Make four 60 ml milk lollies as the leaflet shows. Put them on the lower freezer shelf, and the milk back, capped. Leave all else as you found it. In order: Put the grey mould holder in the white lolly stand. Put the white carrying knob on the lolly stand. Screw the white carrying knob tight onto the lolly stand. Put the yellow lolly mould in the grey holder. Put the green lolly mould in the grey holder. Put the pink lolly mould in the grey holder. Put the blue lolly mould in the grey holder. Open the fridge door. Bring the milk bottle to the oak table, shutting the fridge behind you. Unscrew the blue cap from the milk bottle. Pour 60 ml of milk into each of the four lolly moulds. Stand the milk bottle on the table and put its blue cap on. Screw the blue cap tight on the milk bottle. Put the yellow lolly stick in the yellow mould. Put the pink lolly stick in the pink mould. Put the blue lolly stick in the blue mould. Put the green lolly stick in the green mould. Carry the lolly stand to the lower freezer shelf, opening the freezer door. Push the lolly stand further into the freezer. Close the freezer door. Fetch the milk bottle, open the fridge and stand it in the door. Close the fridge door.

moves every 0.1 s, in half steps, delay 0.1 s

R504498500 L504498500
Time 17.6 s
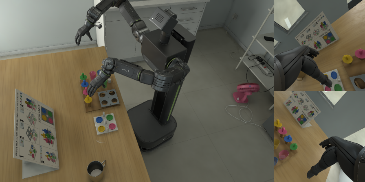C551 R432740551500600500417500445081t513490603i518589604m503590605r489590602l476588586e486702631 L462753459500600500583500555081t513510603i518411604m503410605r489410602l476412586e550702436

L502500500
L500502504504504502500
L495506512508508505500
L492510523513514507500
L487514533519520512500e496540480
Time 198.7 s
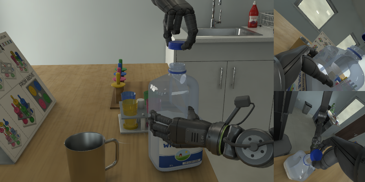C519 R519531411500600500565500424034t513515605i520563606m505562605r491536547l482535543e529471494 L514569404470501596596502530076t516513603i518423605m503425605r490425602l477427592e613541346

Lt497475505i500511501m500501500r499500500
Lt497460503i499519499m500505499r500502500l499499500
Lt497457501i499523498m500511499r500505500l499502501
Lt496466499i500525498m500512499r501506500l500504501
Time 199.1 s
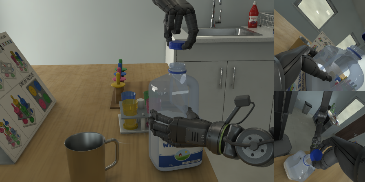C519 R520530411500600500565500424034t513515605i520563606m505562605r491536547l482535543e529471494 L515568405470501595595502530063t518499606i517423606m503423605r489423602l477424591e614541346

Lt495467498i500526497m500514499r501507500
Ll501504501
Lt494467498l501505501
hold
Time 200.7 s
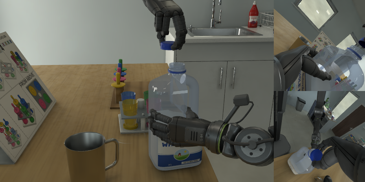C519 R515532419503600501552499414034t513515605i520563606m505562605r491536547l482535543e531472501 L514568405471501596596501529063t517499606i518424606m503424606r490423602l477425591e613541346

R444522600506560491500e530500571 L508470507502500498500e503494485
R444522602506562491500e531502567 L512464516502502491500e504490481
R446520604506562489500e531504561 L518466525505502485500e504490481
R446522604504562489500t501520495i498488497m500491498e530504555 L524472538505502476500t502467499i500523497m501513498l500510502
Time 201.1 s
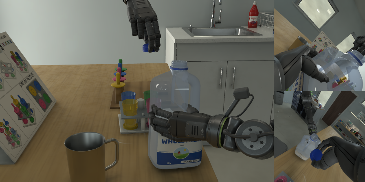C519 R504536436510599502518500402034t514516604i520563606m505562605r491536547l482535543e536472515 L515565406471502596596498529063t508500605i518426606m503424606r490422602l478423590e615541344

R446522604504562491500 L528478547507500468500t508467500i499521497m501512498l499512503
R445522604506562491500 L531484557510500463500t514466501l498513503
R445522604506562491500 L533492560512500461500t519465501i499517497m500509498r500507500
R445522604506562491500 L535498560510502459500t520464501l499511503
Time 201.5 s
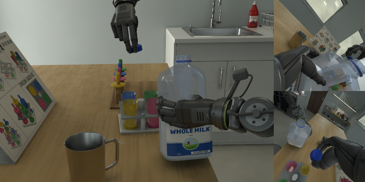C519 R494541454517599499480502402034t514516604i520563605m505562605r491536547l482535543e542473524 L519562414471503596594481529062t501502604i517429606m504427606r490424602l477423590e616539342

R444524602506562491500e515500521 L535500558510502459500t520464501i500518498
R446522602506562491500e511500514 L534502556510502459500t520464500
R446520600506562491500e504502507 L534504556510500459500t519465499i500520497r500506500l499509502
R447520597506560491500t500519496i498489498e500504502 L534506556510500459500
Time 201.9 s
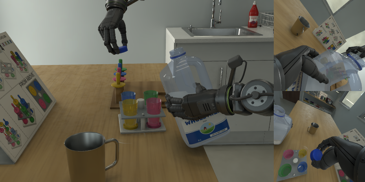C519 R483545475523597494442509419034t514516604i520563605m505562605r491536547l482535543e546473530 L525563426472504596586456527063t509502605i517427606m503426605r489424603l476424591e614540343

R449520595506558491500e495508495 L534510556510502459500t517465499i499522497m500511498l500508502
R456516583505552493500e492510493 L533512556512502459500
R463512567505542495500e494506491 L532514554512502459500
R475510546503530497500 L532518554511500457500
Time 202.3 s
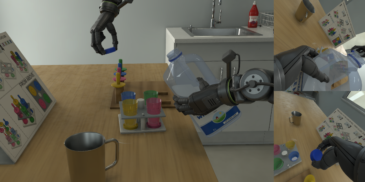C519 R473549491526596488419515444034t513515604i520563605m505562605r491536547l482535543e546474530 L530566436474505596573436524063t510501605i517426605m503425605r489424603l475423591e611541347

R486506530503520497500 L532520554509500457500
R495502513 L534524554509500457500
R499498504 L532526554510502459500
L528528547510502461500e474504530
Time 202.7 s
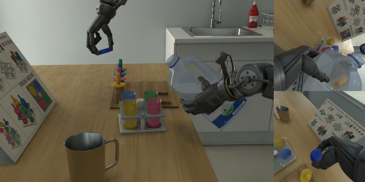C519 R470551496527595486413517454034t513515604i520563605m505562605r491536547l482535543e545475529 L535570445475506596558422521063t511501605i517426605m503425605r489423603l475423591e610543351

L523528540509502463500e472500524
L514526528507500468500e469496517
L508524517506502470500e466494511
L499518504505502474500e462490504
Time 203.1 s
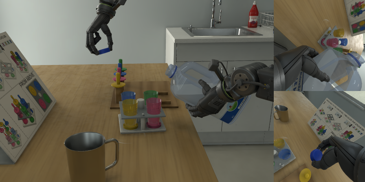C519 R470551497527595486413518454034t513515604i520563605m505562605r491536547l482535543e545475529 L539576453477507597542411516063t512500606i517425605m503424605r489423603l475423591e607544357

L494514499505504476500
Rt500518496i499490498m500492498 L491508494504504479500
L492504493504502481500
L495500495503502485500
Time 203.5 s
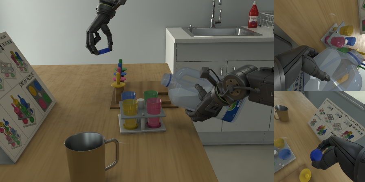C519 R470551496526595486413518454034t513515604i520563605m505562605r491536547l482535543e545475529 L537580454479508597531406514062t514499606i517424605m503424605r489423603l475424591e601542357

L497498497504502489500t500463497i500525497r501505500l502504501
hold
L504496499502500491500
Lt505464497m500515498r500505500l500507502
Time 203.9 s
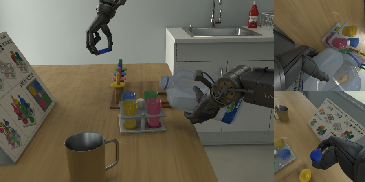C519 R470551496527595486413518454034t512516604i520563605m505562606r491536547l482535543e545475529 L536581453481508598526404513062t508498606i518424605m503423605r490421602l477421590e599541356

L504494499503500493500
Ll499504502
Lt509464498r500506501l500510503
L503494497503500493500l499500500
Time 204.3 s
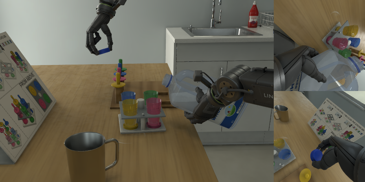C519 R470551496526595486413518454034t512516604i520563605m505562606r491536547l482535543e545475529 L536581453481508598525404513062t503497605i518424605m504422605r490419602l478417588e598541356

hold
R505496497t502518496 Lr499506501l498500500
R507494494
Lr499506501l498501501
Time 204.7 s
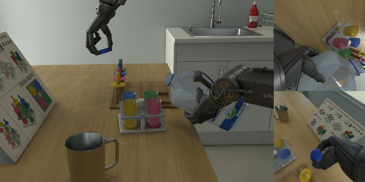C519 R470551496527595486413518454034t512516604i520563605m505562606r491536547l482535543e545475529 L536581453481508598524404513061t499496604i519424605m504421605r491417602l479414587e598541356

hold
hold
hold
hold
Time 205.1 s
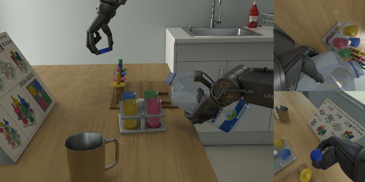C519 R470550496526595486413518454034t512516604i520563605m505562606r491536547l482535543e545475529 L536581453481508598525404513061t497496604i519424605m504421605r491416602l479412585e598541356

hold
hold
hold
hold
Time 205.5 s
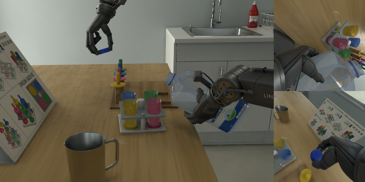C519 R470550496527595486413518454034t512516604i520563605m505562606r491536547l482535543e545475529 L536581453481508598524404513061t497496604i519424605m504421605r491416602l479412586e598541356

hold
L502494498503498493500
Rt503519496 L502494498502498491500
L502494498502498489500
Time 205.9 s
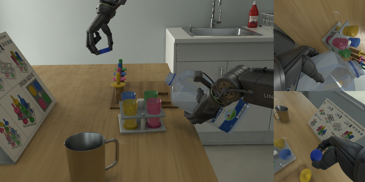C519 R470550496527595486413518454034t512516604i520563605m505562606r491536547l482535543e545475529 L536581453481508598524404512061t497496604i519424605m504421605r491416602l479412586e598541356

L503494497502498489500
L501494496501498487500
L501496496503496487500
L501496494503496485500
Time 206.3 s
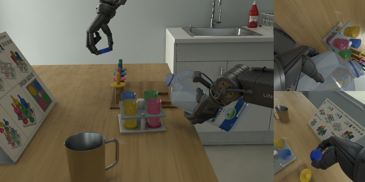C519 R470550496527595486413518454034t514516604i520563605m505562606r491536547l482535543e545475529 L536581453480508598521403513061t497496604i519424605m504421605r491416602l479412586e598541356

L501496494503496485500
L501494494503496485500
L501494496503494485500
Rt500518496 L501494496503494485500
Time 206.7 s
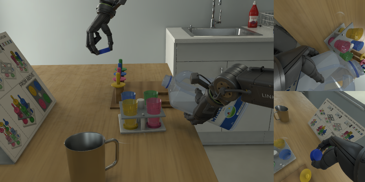C519 R470550496527595486413518454034t514516604i520563605m505562606r491536547l482535543e545475529 L535581452477509597514402512061t497496604i519424605m504421605r491416602l479412586e598541356

L499494496503496485500
L499494494503496485500
L499494494503496485500
L501494494503496485500
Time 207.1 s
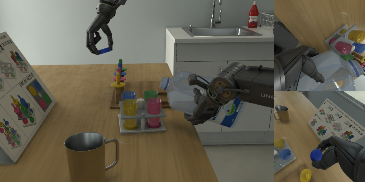C519 R470550496527595486413518454034t513516604i520563605m505562606r491536547l482535543e545475529 L535581451475510596508401512061t498496604i519424605m504421605r491416602l479412586e597541357

L501494494503496485500
L501494496501496487500
L501494496502496489500
L501494496502496491500
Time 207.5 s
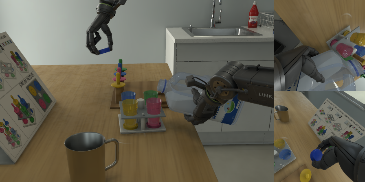C519 R470550496527595486413518454034t513516604i520563605m505562606r491536547l482535543e545475529 L534581451474511596503401512061t499496604i519424605m504421605r491416602l479412586e597541357

L502494498502498491500
L503494497
hold
L503494497503500495500
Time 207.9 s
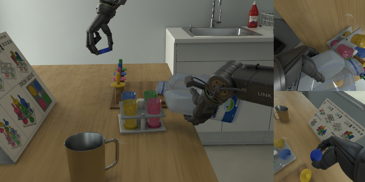C519 R470550496527595486413518454034t513516604i520563605m505562606r491536547l482535543e545475529 L534581451472512595500401512061t500496605i519423605m504420605r491416602l478413586e597541357

hold
hold
hold
hold
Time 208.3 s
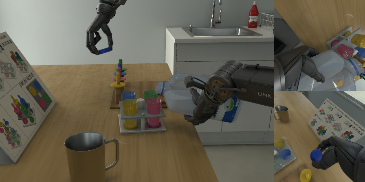C519 R470550496527595486413518454034t513516604i520563605m505562606r491536547l482535543e545475529 L534581450473511595500401512061t500496605i519423605m504420605r491416602l478413586e597540357

hold
hold
hold
hold
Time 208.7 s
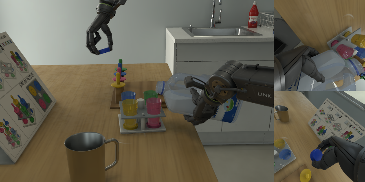C519 R470550496527595486413518454034t513516604i520563605m505562606r491536547l482535543e545475529 L534581450472511595500401512061t500496605i519423605m504420605r491416602l478413586e597540357

hold
hold
L506494501
L507490503503500493500
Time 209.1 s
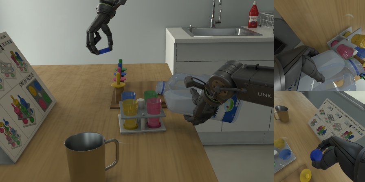C519 R470550496527595486413518454034t513516604i520563605m505562606r491536547l482535543e545475529 L534581450472511595500401512061t500496605i519423605m504420605r491416602l478413586e597540357

L509488506502500491500
L509486506504500489500
L509486506504500489500
L509486504504500489500
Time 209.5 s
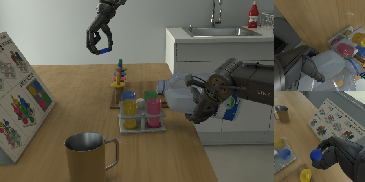C519 R470550496527595486413518454034t513516604i520563605m505562606r491536547l482535543e545475529 L534580451473512595497401512061t500496605i519423605m504420605r491416602l478413586e597541358

L507488503502500489500
L506488501502500489500
L504490499502500491500
L504490499502500491500
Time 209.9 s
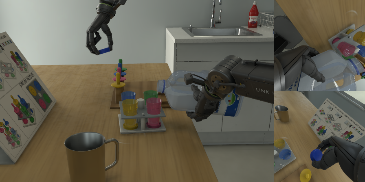C519 R470550496527595486413518454034t513516604i520563605m505562606r491536547l482535543e545475529 L535579452473513595493401511061t500496605i519423605m504420605r491416602l478413586e596540358

L504490499502500491500
hold
hold
L503492497503500495500
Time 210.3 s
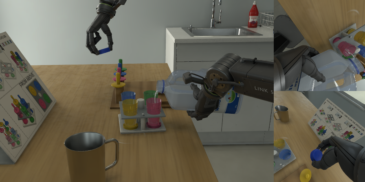C519 R470550496527595486413518454034t513516604i520563605m505562606r491536547l482535543e545475529 L535578452473514595490401511061t501496605i519423605m504420605r491416602l478413586e595540358

hold
hold
hold
hold
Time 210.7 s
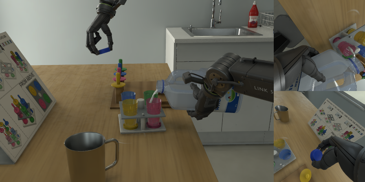C519 R470550496527595486413518454034t513516604i520563605m505562606r491536547l482535543e545475529 L535578452474513596490401511061t501496605i519423605m504420605r491416602l478413586e595540358

hold
L505494497
hold
hold
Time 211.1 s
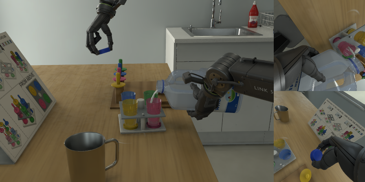C519 R470550496527595486413518454034t513516604i520563605m505562606r491536547l482535543e545475529 L535578452474513596490401511061t501496605i519423605m504420605r491416602l478413586e595540358

hold
hold
hold
hold
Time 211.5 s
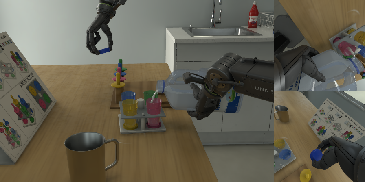C519 R470550496527595486413518454034t513516604i520563605m505562606r491536547l482535543e545475529 L535578452474513596490401511061t501496605i519423605m504420605r491416602l478413586e596540358

hold
hold
hold
hold
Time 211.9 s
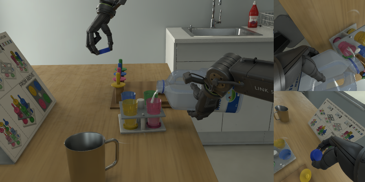C519 R470550496527595486413518454034t513516604i520563605m505562606r491536547l482535543e545475529 L535578452474513596490401511061t501496605i519423605m504420605r491416602l478413586e596540358

hold
hold
hold
hold
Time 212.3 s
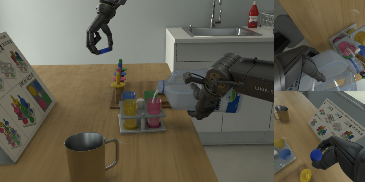C519 R470550496527595486413518454034t513516604i520563605m505562606r491536547l482535543e545475529 L535578452474513596490401511061t501496605i519423605m504420605r491416602l478413586e596540358

hold
hold
hold
hold
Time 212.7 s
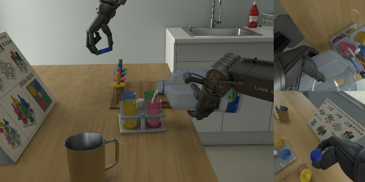C519 R470550496527595486413518454034t513516604i520563605m505562606r491536547l482535543e545475529 L535578452474513596490401511061t501496605i519423605m504420605r491416602l478413586e596540358

hold
hold
hold
hold
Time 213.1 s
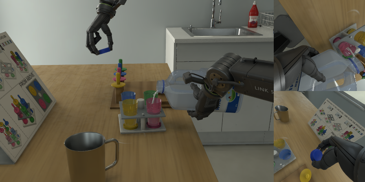C519 R470550496527595486413518454034t513516604i520563605m505562606r491536547l482535543e545475529 L535578452474513596490401511061t501496605i519423605m504420605r491416602l478413586e596540358

hold
hold
hold
hold
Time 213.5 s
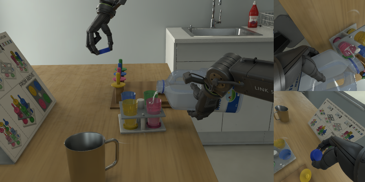C519 R470550496527595486413518454034t513516604i520563605m505562606r491536547l482535543e545475529 L535578452474513596490401511061t501496605i519423605m504420605r491416602l478413586e596540358

hold
hold
hold
hold
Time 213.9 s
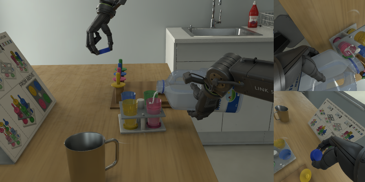C519 R470550496527595486413518454034t513516604i520563605m505562606r491536547l482535543e545475529 L535578452474513596490401511061t501496605i519423605m504420605r491416602l478413586e596540358

hold
hold
hold
L503496497502500500500
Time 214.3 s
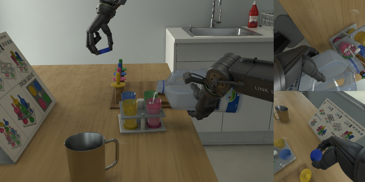C519 R470550496527595486413518454034t513516604i520563605m505562606r491536547l482535543e545475529 L535578452474513596490401511061t502496605i519423605m504420605r491416602l478413586e596540358

L503500497503500503500
L503500497503500503500
L503500497503500503500
L503496497500500502500
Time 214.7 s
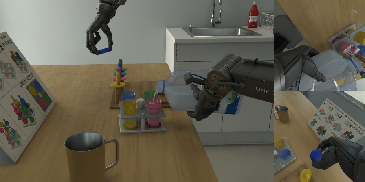C519 R470550496527595486413518454034t513516604i520563605m505562606r491536547l482535543e545475529 L535579452473512596493401511061t502496605i519423605m504420605r491416602l478413586e596540358

L503496497502500502500
L504494499502500500500e494496499
Le494496499
hold
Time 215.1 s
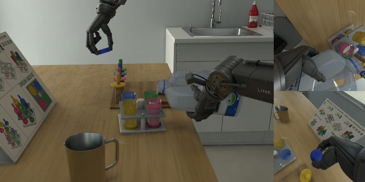C519 R470550496527595486413518454034t513516604i520563605m505562606r491536547l482535543e545475529 L535579452473512596496401511061t501496605i519423605m504420605r491416602l478413586e597541358

hold
hold
Rt502518496m500491497 L503494497
hold
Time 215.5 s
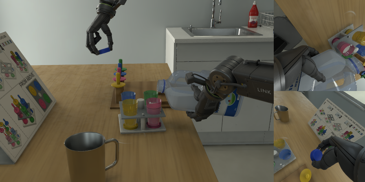C519 R470550496527595486413518454034t513516604i520563605m505562606r491536547l482535543e545475529 L535579452473512596496401511061t501496605i519423605m504420605r491416602l478413586e597540357

hold
hold
Rt501519495
hold
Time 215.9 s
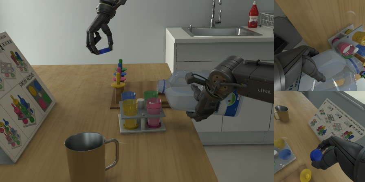C519 R470550496527595486413518454034t513515604i520563605m505562605r491536547l482535543e545475529 L535579452473512596496401511061t501496605i519423605m504420605r491416602l478413586e597540357

hold
Rt501521495i498489498m500490497
hold
L502494502
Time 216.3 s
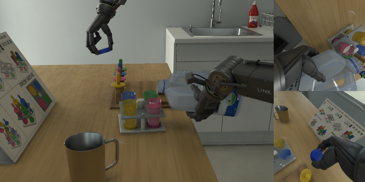C519 R470550496527595486413518454034t513516604i520563605m505562605r491536547l482535543e545475529 L535579452473512596496401511061t501496605i519423605m504420605r491416602l478413586e597540357

L503494505
Rt501520495 L503494512
L502496518503502497500
L502496528
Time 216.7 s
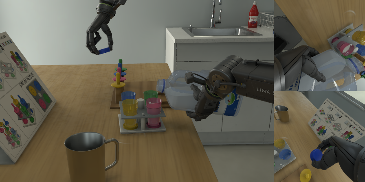C519 R470550496527595486413518454034t513516604i520563605m505562605r491536547l482535543e545475529 L535579453473512596496401511061t501496605i519423605m504420605r491416602l478413586e596541358

L501496535
L502496536502502498500
Rt500519496i499490498m501491497 L502496536502504498500
L502494538
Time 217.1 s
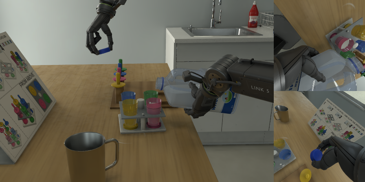C519 R470550496527595486413518454034t513515604i520563605m505562605r491536547l482535543e545475529 L535579459474511596497401511061t501496605i519423605m504420605r491416602l478413586e595541363

L502494538e480496533
L501494535503502497500
L500496529
L502494518503502495500
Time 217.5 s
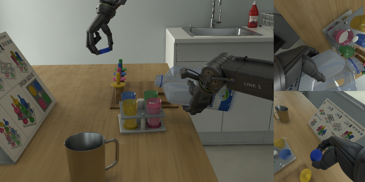C519 R470550496526595486413518454034t512515604i520562605m506562605r491536547l482535543e545475529 L534579467476511596498401511061t501496605i519423605m504420605r491416602l478413586e592541370

L504492511
L505492505
L504494501
hold
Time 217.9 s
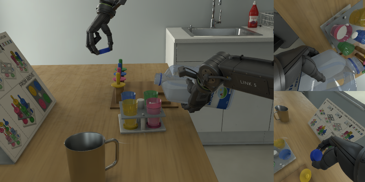C519 R470550496527595486413518454034t512515604i520562605m506562605r491536547l482535543e545475529 L534579469477511597497401511061t501496605i519423605m504420605r491416602l478413586e591541371

hold
hold
hold
hold
